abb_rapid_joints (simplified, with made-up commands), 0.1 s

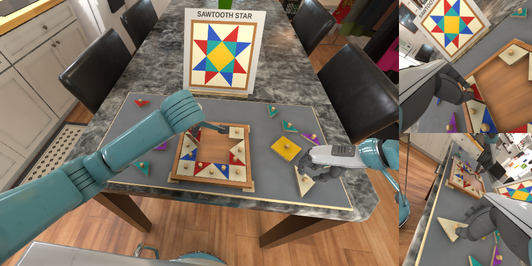R joints 34 73 -43 122 88 -53 -29, 374 -258 968, 0 0 -100, 42 91 0, 10, tips 15 29 124, 15 64 125, 6 43 74. L joints 43 14 -51 113 7 -104 58, 476 69 979, 3 0 -100, -99 -11 -3, 1, tips 15 -36 124, 16 -59 125, 6 -45 65. Torso joints 368. Base. Camera 123 10 1418, 62 8 -78, 13 -99 0
T_ROB_R: MoveAbsJ [33.6,73.5,-42.6,121.5,88.4,-53.5,-29.3], v10, fine, tool0;
T_ROB_R: g_MoveTo 9.7;
T_ROB_R: Set_thumb [15.4,29.1,124.3];
T_ROB_R: Set_index [15.2,64.2,125.5];
T_ROB_R: Set_middle [6.5,43.4,74.3];
T_ROB_L: MoveAbsJ [43.0,14.3,-50.6,112.6,6.8,-104.2,57.6], v10, fine, tool0;
T_ROB_L: g_MoveTo 0.8;
T_ROB_L: Set_thumb [15.1,-36.0,124.4];
T_ROB_L: Set_index [15.7,-58.8,125.4];
T_ROB_L: Set_middle [6.2,-44.7,64.5];
Set_torso [367.9];
Set_base [0.0,0.0,0.0];

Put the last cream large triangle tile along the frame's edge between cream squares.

T_ROB_R: MoveAbsJ [32.7,72.9,-43.2,120.7,87.6,-52.5,-30.0], v60, fine, tool0;
T_ROB_R: Set_thumb [16.0,28.9,124.2];
T_ROB_R: Set_index [15.7,63.9,125.5];
T_ROB_R: Set_middle [6.6,43.6,74.1];
T_ROB_L: MoveAbsJ [41.3,15.8,-51.0,112.2,6.8,-100.9,56.9], v100, fine, tool0;
T_ROB_L: g_MoveTo 0.0;
T_ROB_L: Set_thumb [15.4,-41.1,123.1];
T_ROB_L: Set_index [16.2,-53.6,124.0];
T_ROB_L: Set_middle [6.2,-44.8,65.0];
Set_base [-0.2,0.1,0.0];
